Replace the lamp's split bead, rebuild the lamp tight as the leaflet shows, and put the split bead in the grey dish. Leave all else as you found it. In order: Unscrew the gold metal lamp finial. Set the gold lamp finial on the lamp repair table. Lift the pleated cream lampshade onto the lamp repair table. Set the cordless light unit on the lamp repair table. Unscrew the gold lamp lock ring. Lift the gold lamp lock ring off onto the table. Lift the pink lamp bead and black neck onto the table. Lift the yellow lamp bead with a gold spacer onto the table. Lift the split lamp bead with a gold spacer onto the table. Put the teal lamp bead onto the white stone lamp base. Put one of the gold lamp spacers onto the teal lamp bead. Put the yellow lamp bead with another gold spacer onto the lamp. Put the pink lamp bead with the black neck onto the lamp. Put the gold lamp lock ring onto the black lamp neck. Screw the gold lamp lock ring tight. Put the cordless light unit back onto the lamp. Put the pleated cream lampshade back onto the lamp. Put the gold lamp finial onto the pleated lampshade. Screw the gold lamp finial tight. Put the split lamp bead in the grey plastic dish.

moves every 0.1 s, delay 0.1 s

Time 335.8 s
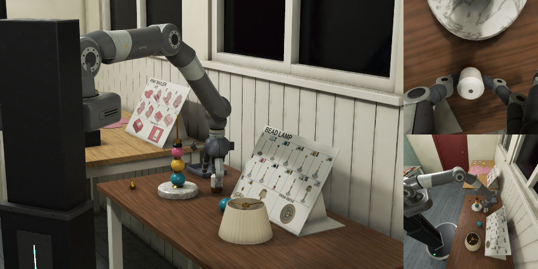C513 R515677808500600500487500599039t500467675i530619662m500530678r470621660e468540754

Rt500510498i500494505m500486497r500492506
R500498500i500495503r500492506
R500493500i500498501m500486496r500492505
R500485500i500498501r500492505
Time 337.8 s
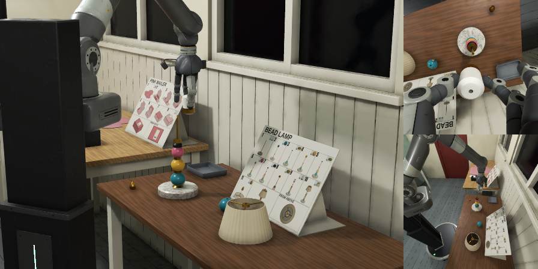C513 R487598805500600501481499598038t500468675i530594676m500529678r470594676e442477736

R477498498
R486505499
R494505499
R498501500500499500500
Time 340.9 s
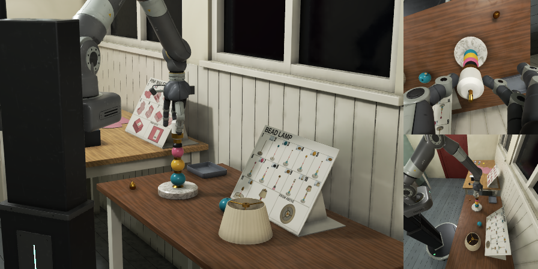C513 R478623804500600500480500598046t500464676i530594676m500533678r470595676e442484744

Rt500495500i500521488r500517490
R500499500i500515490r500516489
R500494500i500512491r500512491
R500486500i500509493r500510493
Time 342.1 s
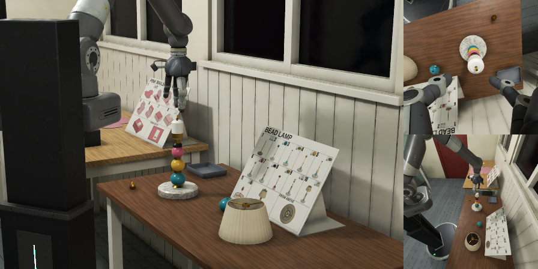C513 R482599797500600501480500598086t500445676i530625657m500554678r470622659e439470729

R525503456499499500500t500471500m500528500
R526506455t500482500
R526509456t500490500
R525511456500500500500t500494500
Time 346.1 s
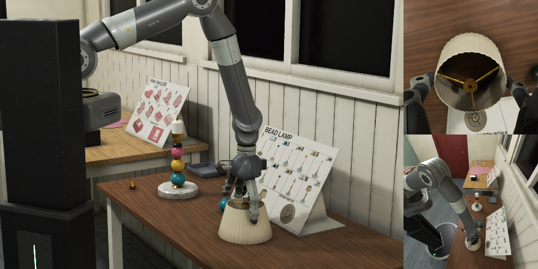C513 R535667705500600500476500597129t500421676i530625657m500573678r470621660e497506698

Rt500509503i500495504m500485503r500499501
Rt500520502i500492506m500472501r500495504
Ri500492506r500492506
Ri500492506r500492506
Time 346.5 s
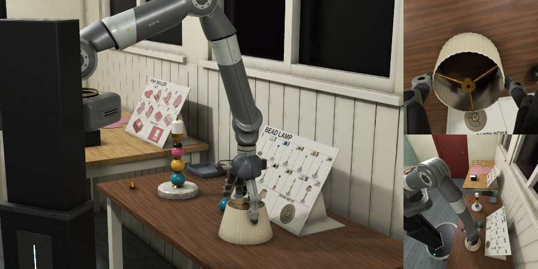C513 R535667704500600500476500597126t500421677i530619662m500570679r470618663e497506698

R500499500i500492506r500492506
R500493500i500492505r500492505
R500484501i500492505r500495503e492487505
R498473507500499500500i500492505e487479507
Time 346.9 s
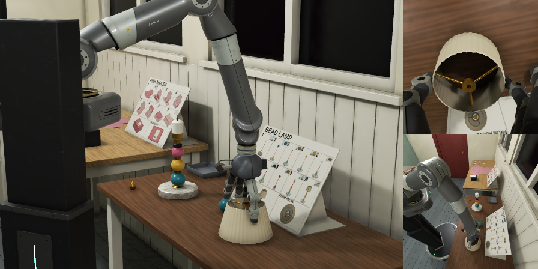C513 R535665704500600500476500597125t500421676i530609668m500570678r470607671e496503698

R496465516500498500500i500492505r500496502
R493460524500497500500i500492504r500495503
R491458530499496500500i500492504r500495503
R490459534499495501500i500494503r500496502
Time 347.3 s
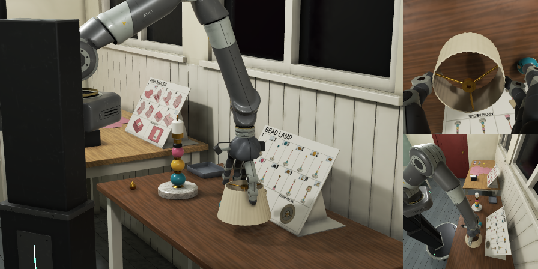C513 R533651711501600501473500596125t500421676i530601673m500570678r470604672e489493701

R488460536500495501500
R487462536500494500500
R486463536500494500500r500498501
R484464537500494501500
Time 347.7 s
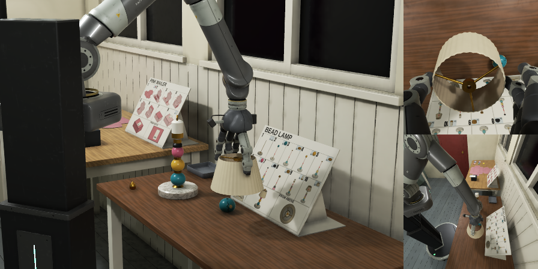C513 R528633726501600500465500594126t500421676i530595676m500570678r470600674e476481708

R484464538499493501500
R483465539500493501500
R481467539500493501500
R481468538500493500500
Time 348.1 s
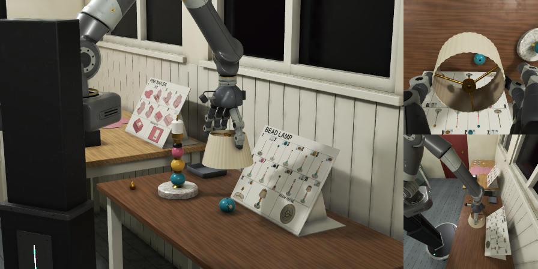C513 R519615746500600500455500589126t500421676i530595676m500570678r470598675e461471712

R480468539500494500500
R478469539500494501500
R476471539500493501500
R476472540500493500500
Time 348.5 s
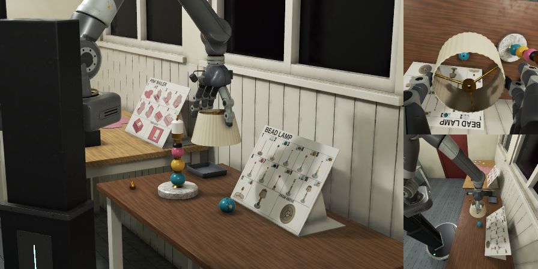C513 R511602761500600500447500585126t500421676i530595676m500570678r470598675e454468714

R475473540500493500500e481496509
R473474540500494500500
R471476540500494500500
R470479539500495501500
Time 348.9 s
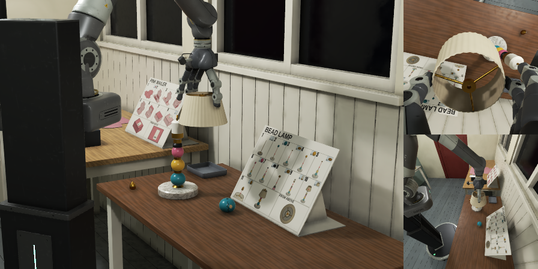C513 R498589781501600500438500578126t500421676i530595676m500570678r470598675e444465718

R469483539500495501500
R467490539500495500500
R467498536500496500500
R475511526500497500500
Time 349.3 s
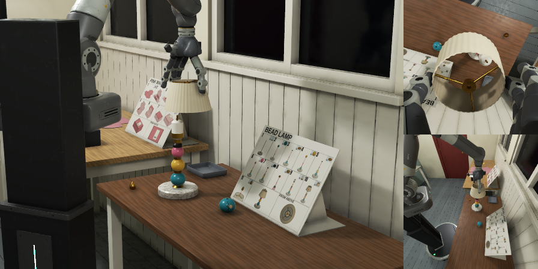C513 R486583797500600500432500574126t500421676i530595676m500570678r470598675e440466722

R486523514
R495534505
R499541501
R500542500
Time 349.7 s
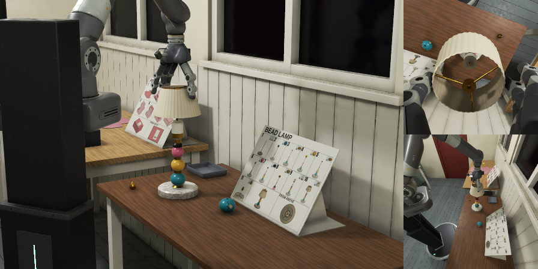C513 R478592804500600499430501572126t500421676i530595676m500570678r470598675e440471730

R501537499
R501527499
R500516499
R499507499
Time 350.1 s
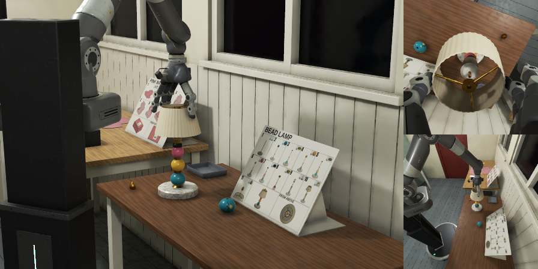C513 R478608805500600499430501572126t500421676i530595676m500570678r470598675e444477736

hold
R500500500
hold
hold
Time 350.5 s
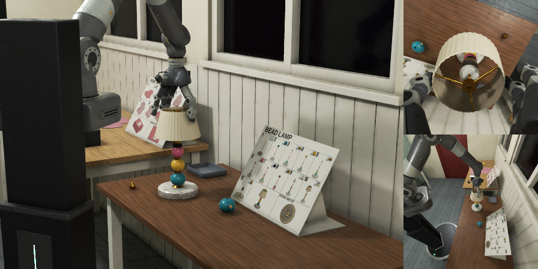C513 R478611805500600500430500572126t500421676i530595676m500570678r470598675e444478736

hold
R500503499
R499507498
R499509499
R500508500
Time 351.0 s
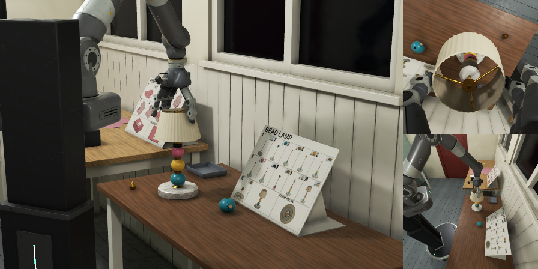C513 R478612804500600500431500572126t500421676i530595676m500570678r470598675e445479737

R500508500
R500509500
R500509500
R500507500
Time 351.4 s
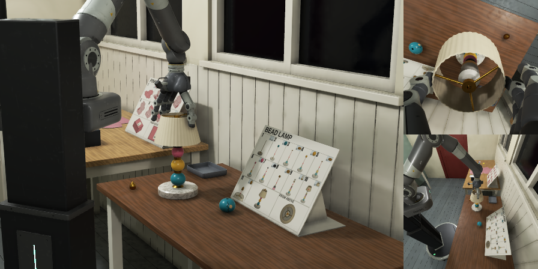C513 R478616804500600500431500572126t500421676i530595676m500570678r470598675e446481738

R500504499
Rt500513503m500482501r500499500
R500500500500499500500t500504501m500494501
Rt500499500m500501500r500501500
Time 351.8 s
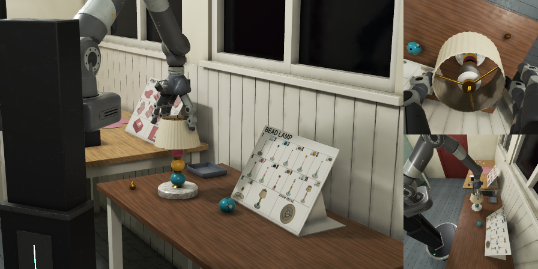C513 R478618804500600500430500572126t500421676i530595676m500570678r470598675e446482739

Rt500498500m500502500r500501500
Rt500497500m500503500
Rt500496500m500504500
Rt500491501i500514492m500514500r500512492
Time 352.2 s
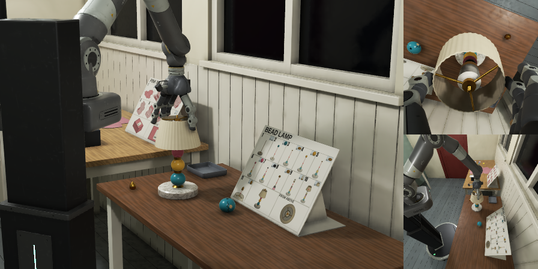C513 R478618804500600500430500571131t500418676i530595676m500573678r470599675e446482739

Rt500493500i500517491r500519488
Rt500497500i500520488r500520487
Ri500516489r500515489
R500498499i500512490r500509493
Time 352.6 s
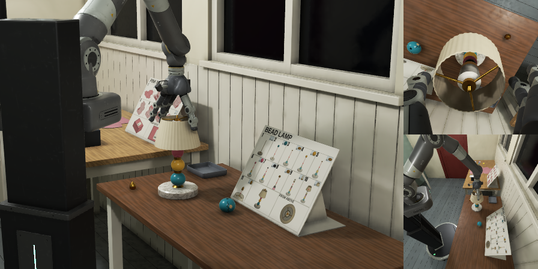C513 R478618804500600500430500571152t500411676i530611668m500586678r470615665e446482739

R500492499i500509493
R500484500r500505496
R500475500
R500471500i500501499
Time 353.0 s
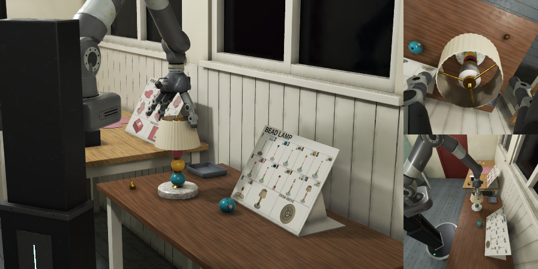C513 R478615804500600500430500571152t500412676i530624658m500587678r470623658e445480738

R499476499
R496484497t500506500m500494500
R490493491500499500500t500512500m500488500
R481501484500498500500m500488500
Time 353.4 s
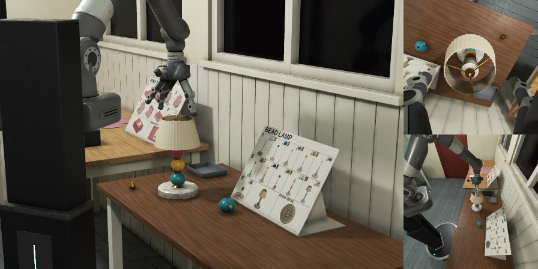C513 R477604803500600500430500571149t500413676i530625657m500586678r470623659e443474733

R472507477500497500500t500509500m500489500
R466513474500497500500t500506500m500489500
R463519475499496500500t500506500m500489500
R461523477499495501500t500506500m500489500
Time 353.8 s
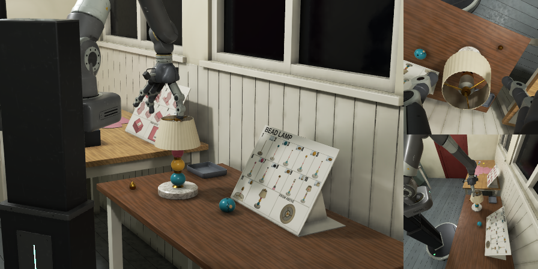C513 R464608793501600501426500568120t500426676i530625657m500569678r470623659e437468728

R461526481500494501500t500507500m500489500
R462529486500494500500t500508500m500488500
R464534493500494500500t500508500m500488500e487511521
R466538502500494500500t500509500m500488500
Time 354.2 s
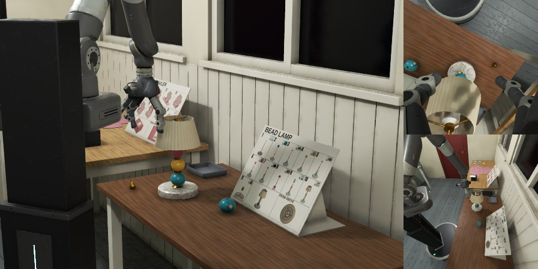C513 R446621785500600500421500561099t500433676i530625657m500555678r470623659e432471733

R471539512500494500500t500509500m500488500
R477539520500494500500t500509500m500488500
R484539526500494500500t500509500m500488500
R489538531501494500500t500509500m500488500
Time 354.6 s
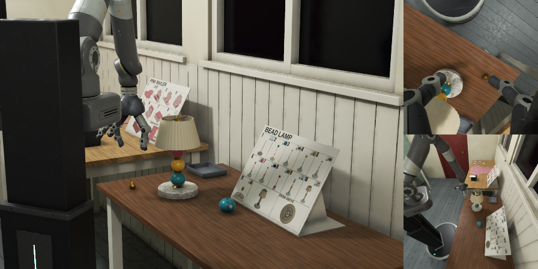C513 R435636790500600499416501554078t500441676i530625657m500543678r470623659e428480745

R494537534501494501500t500509500m500495500
R498535536501494501500t500511500m500494500
R502535537501495500500t500511500m500496500
R503534536501495500500t500512500
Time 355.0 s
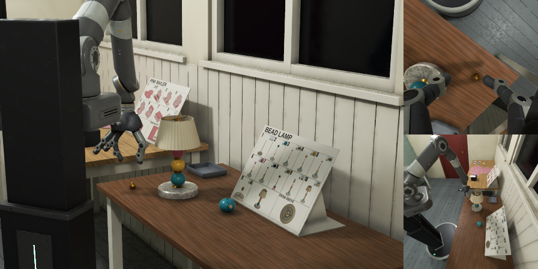C513 R432653805500600499411500546059t500451677i530625657m500533678r470623659e429498758

R504531529501497500500t500512499
R505526521502498500500t500502499m500497499
R504519512502498500500t500505499i500497503m500491498r500499500
R502513505t500505500i500499500m500500499r500502498
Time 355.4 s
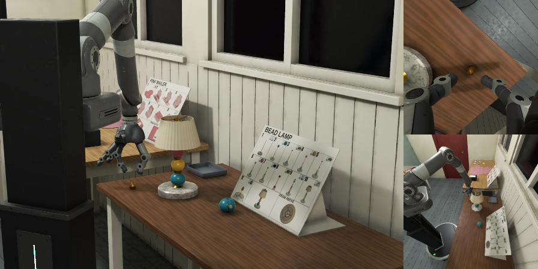C513 R433668818500600499409500541043t500463676i530625657m500529678r470623659e430515766

R501506502t500506499i500498501m500495499r500501499
Rt500501500i500500499m500505501r500504496
Rt500502500i500505496r500505496
Ri500505496
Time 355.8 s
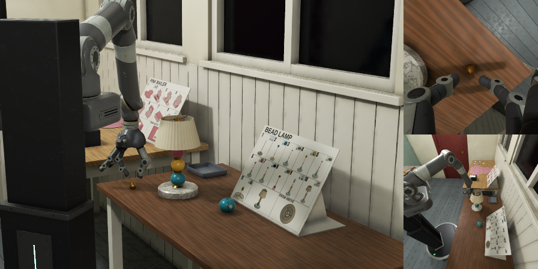C513 R434671820500600500409500540035t500467675i530619662m500525677r470621661e431519767

R500502500i500505496
R500508500i500503497
R500515499
R500519500i500502498
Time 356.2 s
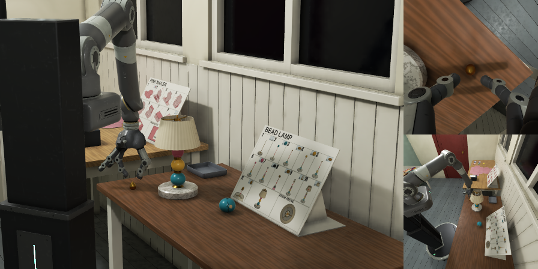C513 R434674820500600500409500540038t500468676i530623659m500529678r470623658e431521767

R500520499i500504497
R501516500
R500511500t500505500i500502498m500495500r500501499
R500505500t500512500m500489500
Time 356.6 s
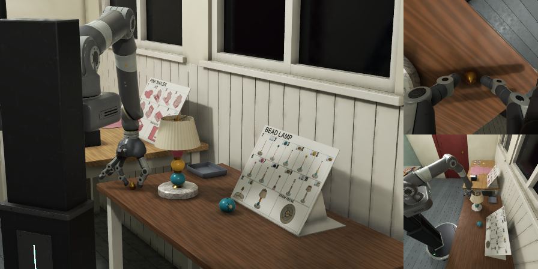C513 R434682819500600500409500540038t500468676i530625657m500529678r470623658e431528769

R500501500500499500500m500488500
Rt500501500m500498500r500502498
Rt500503499i500497503m500494498r500501499
Rt500506497i500493506m500489495r500497502
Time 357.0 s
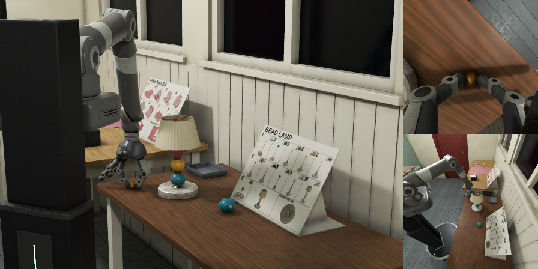C513 R434682819500600500408500540022t500476676i530625657m500521678r470622659e431528769

Rt500509497i500493506m500485495r500493506
Rt500509497i500492506m500488496r500492507
Rt500509497i500492506m500488496r500494505
R500498500t500510497i500492506r500495504
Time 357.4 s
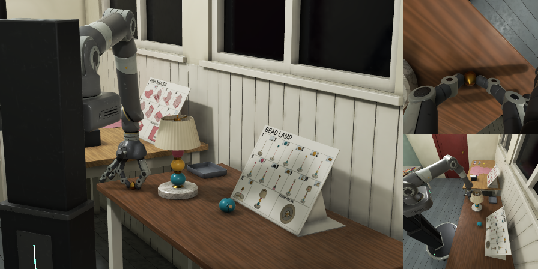C513 R434682819500600500408500540019t500476675i530618663m500519677r470615666e431528769

R500492500i500492505r500496503
R500483500500499500500i500492505
R501472501500495500500t500509497i500492505r500498501
R502462502500491500500i500492505
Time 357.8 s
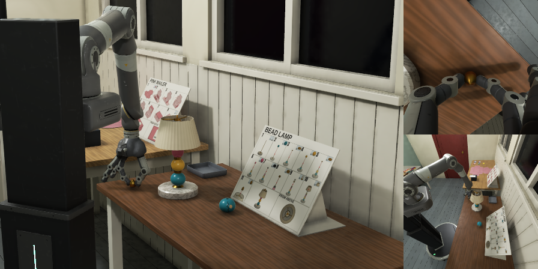C513 R434677820500600500407500538019t500477675i530607670m500519677r470609669e431522767

R504454503500488500500i500493504
R505450504500485500500r500497502e505465486
R508452505499483500500r500495503e506468485
R508455505499483500500i500498501
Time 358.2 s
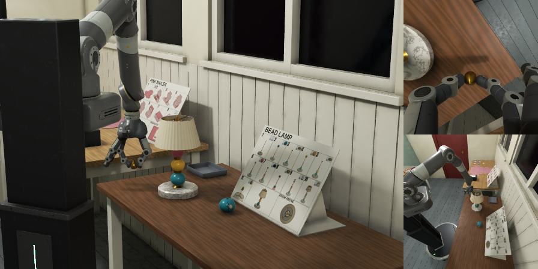C513 R435659821500600501402500521019t500477675i530600674m500519677r470608670e433510763

R510456505499483500500
R511457503499482500500
R513458502499482500500i500498500r500498501
R515457501499483500500
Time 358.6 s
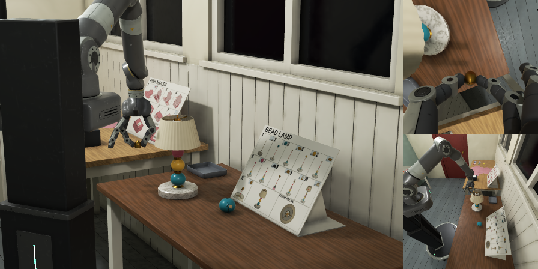C513 R440637823500600500400500490019t500477675i530598675m500519677r470603673e439495753

R517456499500483500500
R520455497500483500500i500498501r500498501
R524455493499485500500
R527457490499489501500
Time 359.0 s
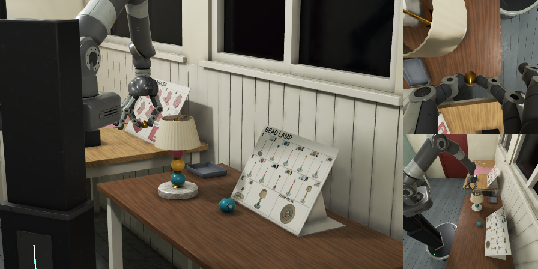C513 R449617822501600501407501464019t500477675i530596676m500519677r470601674e444484743

R530462485499494501500
R534468480499498500500
R536477476
R537487474500500500500
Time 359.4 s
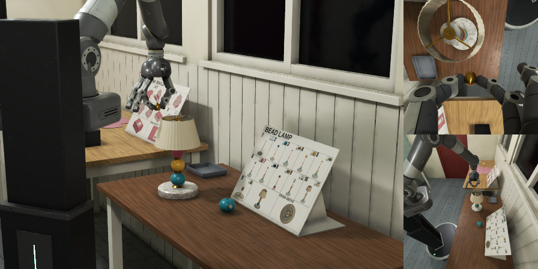C513 R463601814500600500410500456019t500477675i530594676m500519677r470600674e449476732

R534499476
R527507481
R518510489
R510509495
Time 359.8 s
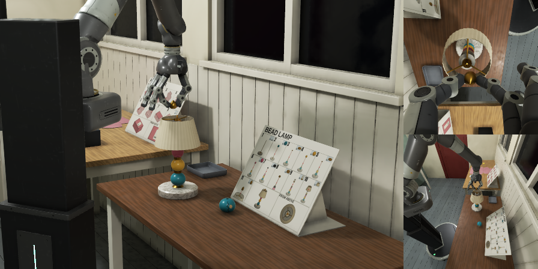C513 R476601805500600500410500456019t500477675i530594676m500519677r470600674e454475727

R504504498
hold
hold
hold
